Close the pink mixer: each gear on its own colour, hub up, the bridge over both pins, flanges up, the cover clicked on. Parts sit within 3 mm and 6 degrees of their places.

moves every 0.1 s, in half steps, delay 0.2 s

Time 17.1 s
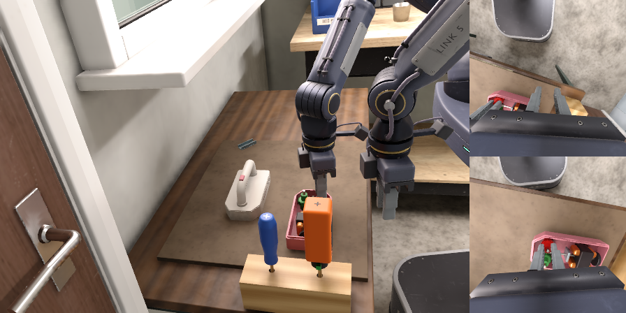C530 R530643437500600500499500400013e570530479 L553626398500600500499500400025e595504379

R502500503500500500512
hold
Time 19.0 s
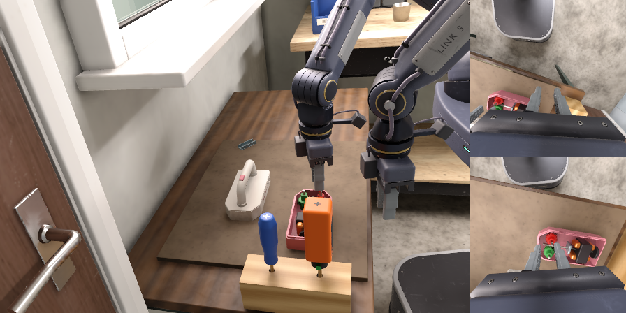C530 R528636441500600500501500400033e571526482 L553626398500600500499500400025e595504379

R457492596500480500500
R459500592500480500500
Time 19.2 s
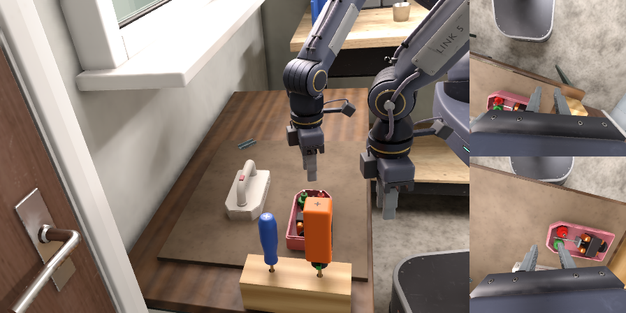C530 R526634447500600500504500400040e571525487 L553626398500600500499500400025e595504379

R458506595500480500500
R457510596500478500500
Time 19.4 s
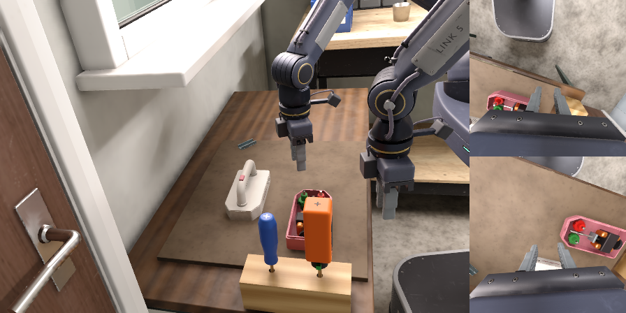C530 R520633460500600500514500401040e570525495 L553626398500600500499500400025e595504379

R457510596501478502500
R458512595501480502500
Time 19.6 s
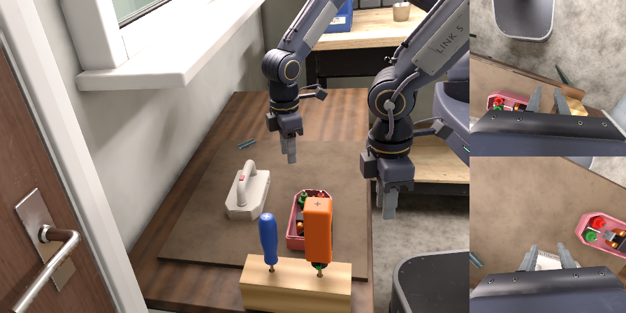C530 R515634470500600499521499402040e568526501 L553626398500600500499500400025e595504379

R459514592500480500500
R459516592500480500500
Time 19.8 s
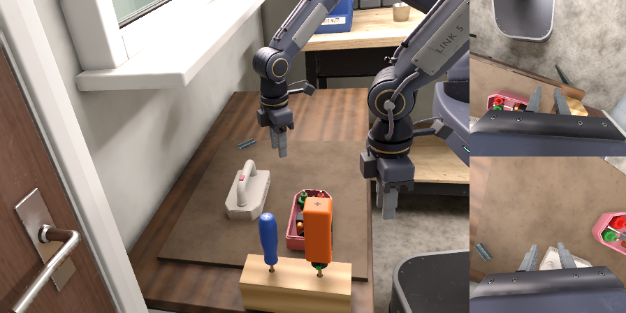C530 R510635481500600500529500404040e567529508 L553626398500600500499500400025e595504379

R458516590501480502500
R457516593501480502500
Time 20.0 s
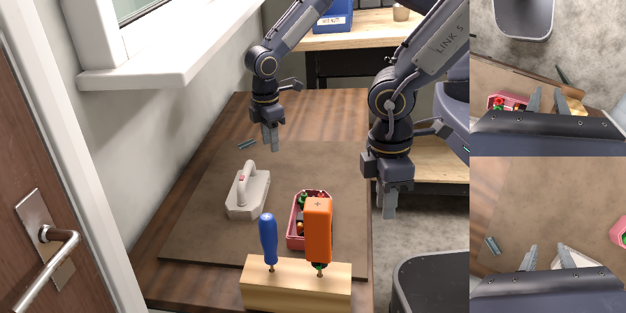C530 R505637491501600499537499407040e565532514 L553626398500600500499500400025e595504379

R459516592500480500500
R459516592500480500500
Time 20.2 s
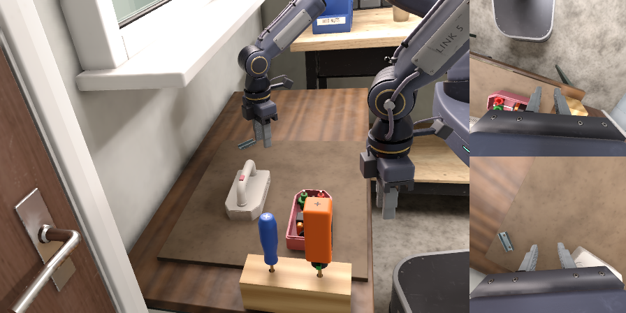C530 R502638499500600500542500409040e564536519 L553626398500600500499500400025e595504379

R463518583501484502500
R468520568501490502500
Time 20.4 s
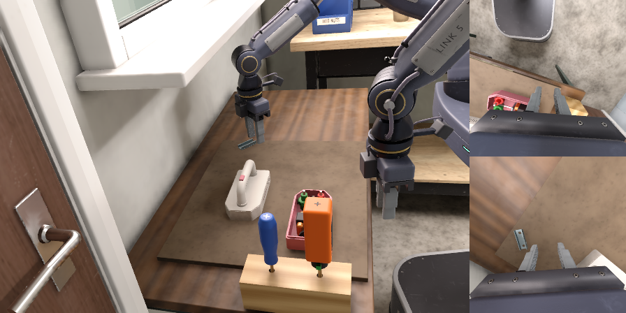C530 R496641511500600499551499414040e563541523 L553626398500600500499500400025e595504379

R480524545
R492526521
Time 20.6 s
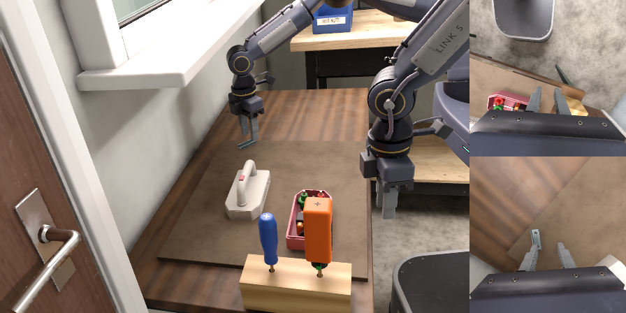C530 R492643520500600500555500417040e562547527 L553626398500600500499500400025e595504379

R499514505
R501504502
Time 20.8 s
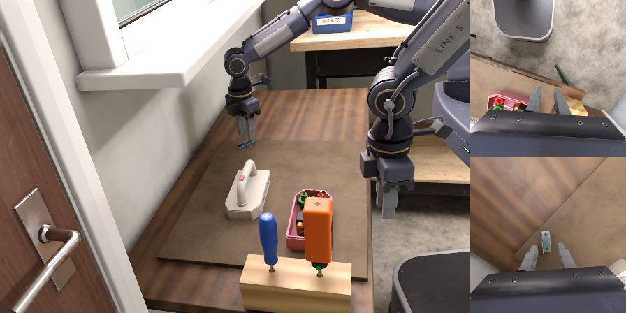C530 R490646524500600500556499417040e561552528 L553626398500600500499500400025e595504379

hold
hold
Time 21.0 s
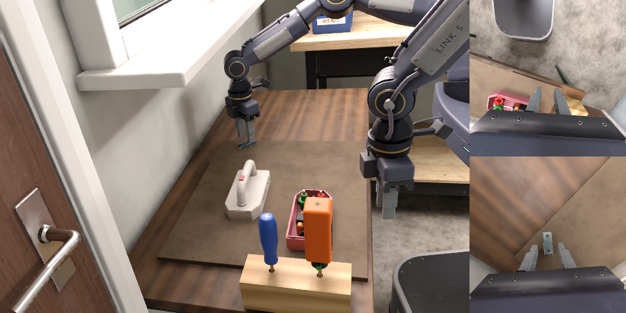C530 R490648525500600500556500417040e560554528 L553626398500600500499500400025e595504379

hold
R502508499
R502520499
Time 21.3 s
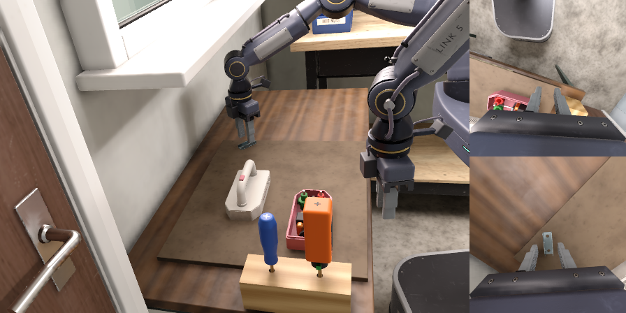C530 R489648525500600500556500417040e560554528 L553626398500600500499500400025e595504379

R502524499
R502518499
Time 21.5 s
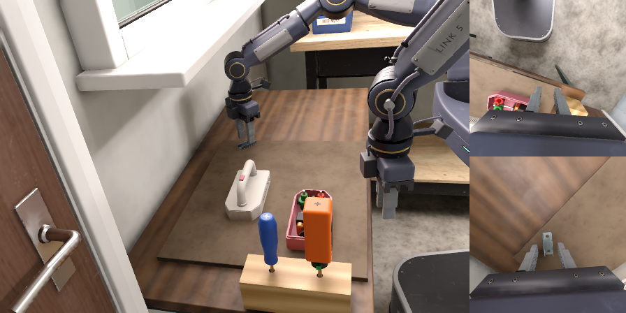C530 R489649525500600500556500417040e560555528 L553626398500600500499500400025e595504379

R503508501
hold
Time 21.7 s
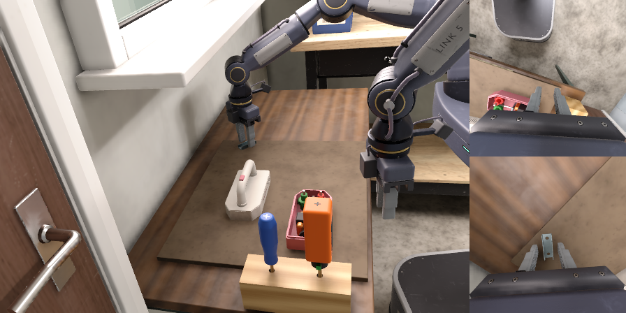C530 R489651524500600500556500417040e560557528 L553626398500600500499500400025e595504379

hold
R502498499500500500460
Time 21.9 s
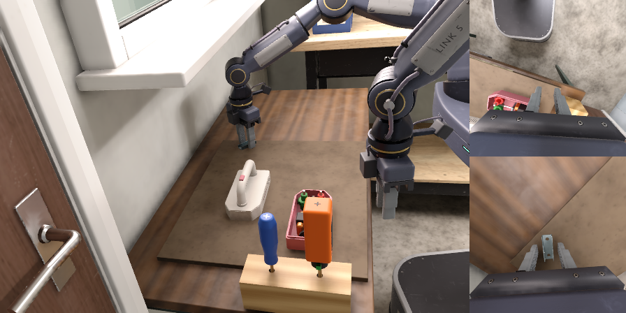C530 R489653525500600500556500417040e559557528 L553626398500600500499500400025e595504379

hold
hold
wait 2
